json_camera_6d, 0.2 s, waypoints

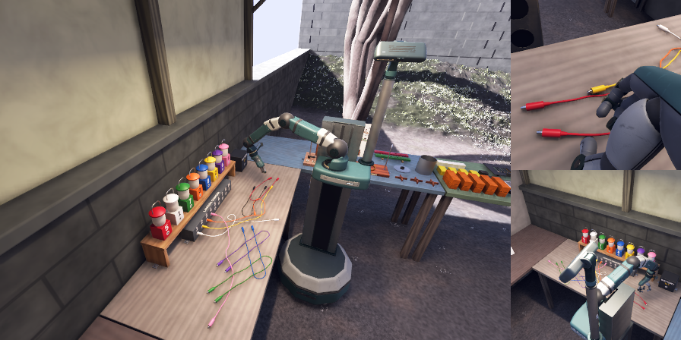R 62 2 1784, 31 61 73, 31 66 -68, 18, tips 17 24 106, 17 70 108, 7 44 74. Base. Camera 1752, 2 -86 -51
{"arm": {"position": [0.062, 0.002, 1.784], "rotation": [0.898, -0.439, -0.019, 0.308, 0.662, -0.684], "gripper": 0.018, "thumb": [0.017, 0.024, 0.106], "index": [0.017, 0.070, 0.108], "middle": [0.007, 0.044, 0.074]}, "base": [0.000, 0.000, 0.000]}

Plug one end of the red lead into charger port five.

{"arm": {"position": [0.065, 0.022, 1.799], "rotation": [0.843, -0.526, 0.116, 0.423, 0.514, -0.747], "gripper": 0.018, "thumb": [0.017, 0.023, 0.107], "index": [0.017, 0.070, 0.108], "middle": [0.007, 0.044, 0.074]}, "base": [0.000, 0.000, 0.000]}
